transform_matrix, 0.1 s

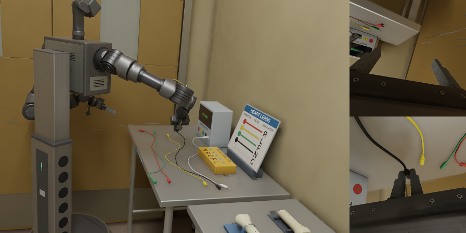R 526 -353 64, 40 47 -79, -77 64 -1, 12. L 369 69 110, 76 -44 -48, 46 89 -9, 110. Base. Camera -1125 -1531 688, 78 57 -26, 60 -79 9
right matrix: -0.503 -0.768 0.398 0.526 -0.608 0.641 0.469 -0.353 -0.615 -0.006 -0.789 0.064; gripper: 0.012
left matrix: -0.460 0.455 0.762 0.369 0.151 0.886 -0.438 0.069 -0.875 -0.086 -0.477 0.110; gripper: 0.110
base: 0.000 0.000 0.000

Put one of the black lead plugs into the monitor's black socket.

right matrix: -0.596 -0.651 0.470 0.526 -0.516 0.759 0.397 -0.367 -0.615 -0.006 -0.789 0.068; gripper: 0.000
left matrix: -0.461 0.455 0.762 0.370 0.151 0.886 -0.437 0.069 -0.874 -0.086 -0.477 0.109
